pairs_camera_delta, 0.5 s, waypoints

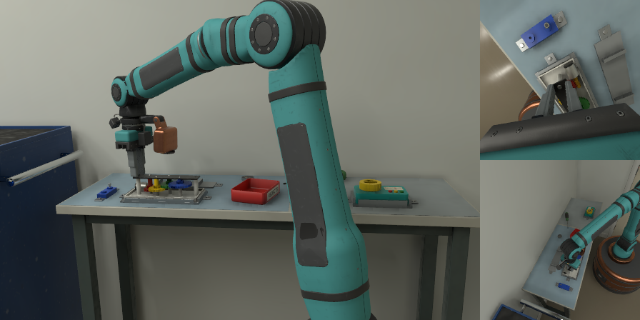R -288 31 1269, 4 98 22, 41 -21 88, 21. Camera 379, -2 -98 -22

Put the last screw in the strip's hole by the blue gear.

position x=-17 y=-15 z=+5 rotation rx=-0.2 ry=-9.8 rz=-1.9
